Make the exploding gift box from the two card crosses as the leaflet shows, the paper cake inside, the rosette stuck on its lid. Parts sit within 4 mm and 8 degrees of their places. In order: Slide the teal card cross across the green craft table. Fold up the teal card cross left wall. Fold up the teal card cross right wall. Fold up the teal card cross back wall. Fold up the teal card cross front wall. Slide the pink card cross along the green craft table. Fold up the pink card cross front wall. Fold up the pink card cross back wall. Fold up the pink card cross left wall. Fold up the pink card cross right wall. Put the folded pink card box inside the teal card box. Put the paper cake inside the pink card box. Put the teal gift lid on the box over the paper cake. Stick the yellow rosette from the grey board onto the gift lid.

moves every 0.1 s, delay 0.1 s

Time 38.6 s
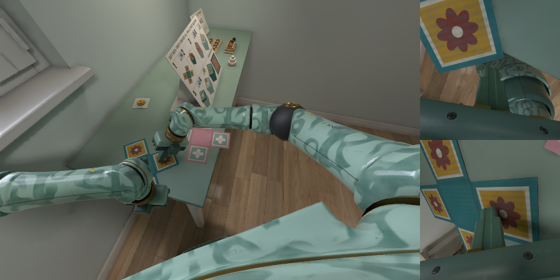C554 R452632326447581475573558536000e549573322 L456633286500600500600500497000e389562266 E482554

L499501503
L497502506500499500500
L497501505
L499499503
L499494502
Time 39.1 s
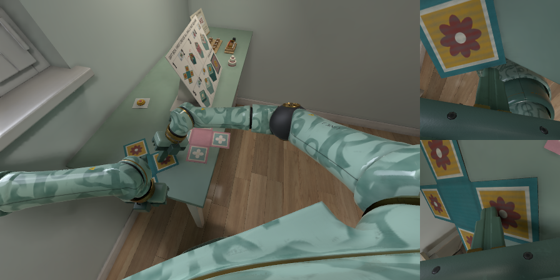C554 R452632326447581475573558536000e549573322 L455634288500600500600500498000e389562266 E482554

L499489502
L498483504504500501500
L497479506507500503500
L495477510511500505500
L494476513512500506500
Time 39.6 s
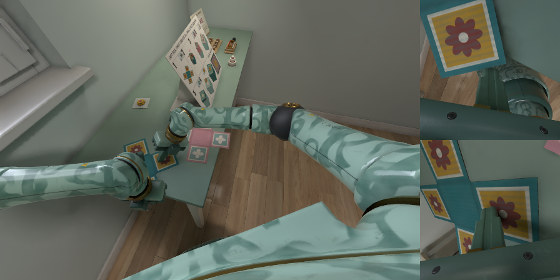C554 R451632326447581475573558536000e549573322 L454626289497600506600503498000e388556268 E482554

L491477518511500506500
L488481522509500505500
L481486528501500501500
L475491531494500497500
L472498531489500494500
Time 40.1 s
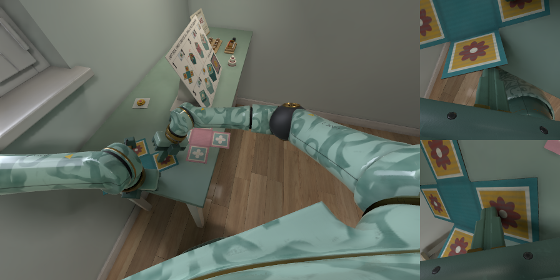C554 R451632326447581475573559536000e549573322 L446616302492598516600509499000e385549267 E482554

L473506529488500494500
L476515525490500495500
L480521520493500496500
L486525513
L492526508
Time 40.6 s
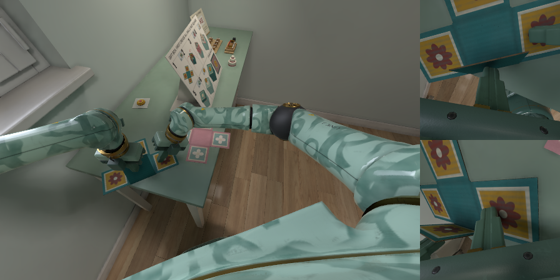C554 R452632326447581475573558536000e549573322 L435622313500600500600500498000e384553265 E482554

L497520503
L500512500
L501508499
L500507500
L500505500
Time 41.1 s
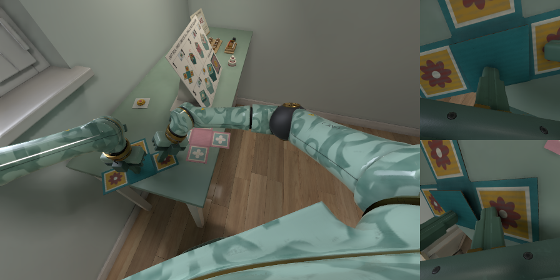C554 R452632326447581475573558536000e549573322 L433631314500600500600500498000e385557265 E482554

hold
hold
hold
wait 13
L498483506
L496464512
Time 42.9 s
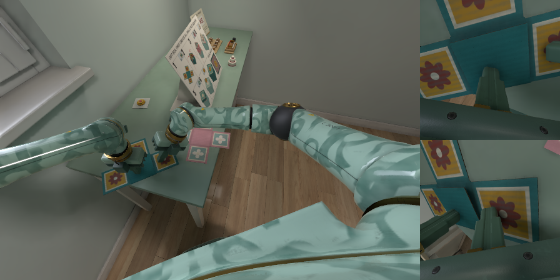C554 R452632326447581475573558536000e549573322 L433629315500600500600500498000e385555265 E482554

L497452512
L501454507499501500500
L507472496
L512492486
L512503480
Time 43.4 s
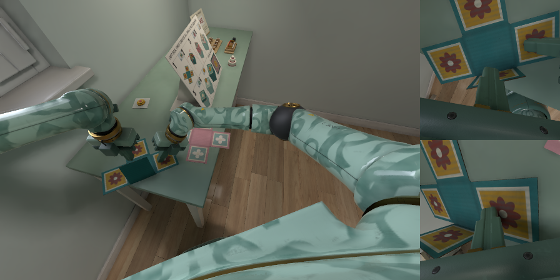C554 R451632326447581475573559536000e549573322 L435612316500600500600500497000e384545267 E482554

L511503479
L508501484
L504498492
L501490497
L499483503
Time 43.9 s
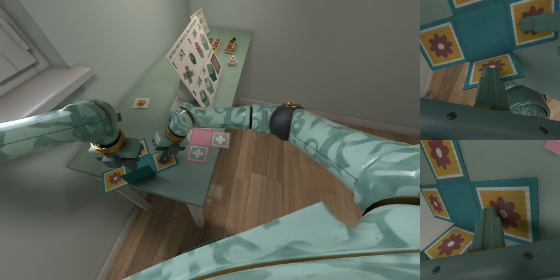C554 R452632326447581475573559536000e549573322 L439611309500600500600500497000e383544266 E482554

L492486522
L485493542
L481498552
L480501553
L481506553
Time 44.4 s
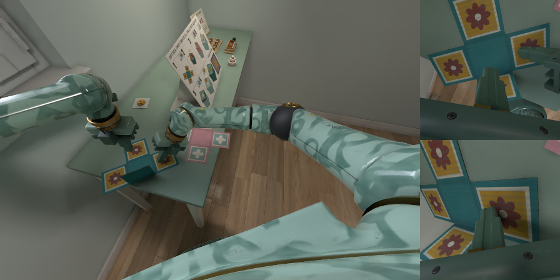C554 R452632326447581475573558536000e549573322 L430607331500600499600500497000e388543272 E482554

L481512552
L482519551
L484526547
L489537534
L493546519
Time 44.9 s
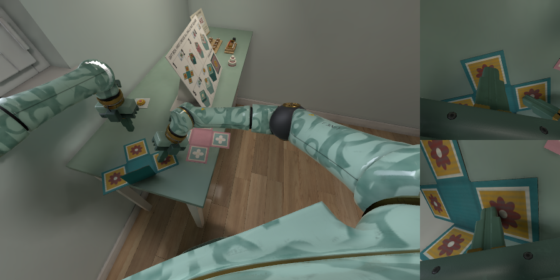C554 R451632326447581475573559536000e549573322 L422621353501600498600499497000e407551284 E482554

L496541508
L499528503502500501500
L500516500
L500510499
L501507499
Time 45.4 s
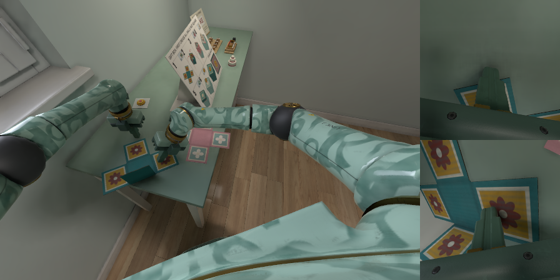C554 R452632326447581475573558536000e549573322 L422632354500600500600500497000e414558285 E482554

L501506499
hold
L500502500
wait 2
L502502497
L503502495
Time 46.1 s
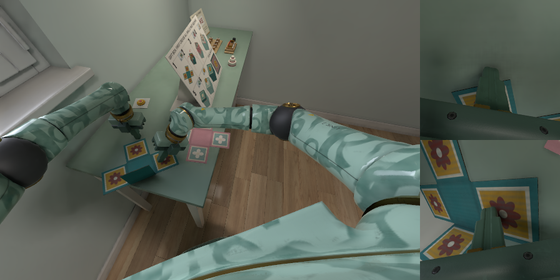C554 R451632326447581475573558536000e549573322 L422633354500600500600500497000e413559285 E482554

L503502495
L502501496
L502496497
L502490496499501499500
L503483496496501497500
